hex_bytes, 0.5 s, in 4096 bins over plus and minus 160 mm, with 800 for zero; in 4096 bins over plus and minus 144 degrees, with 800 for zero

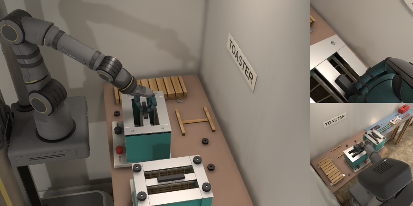R -32 835 940, 1 100 0, 99 -1 13, 9, tips 13 29 104, 18 51 105, 4 51 105. Base. Camera 1009, 0 65 76, 100 0 0

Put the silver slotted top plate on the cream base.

80680485E800800800FFF800800800800800800800800800800800800
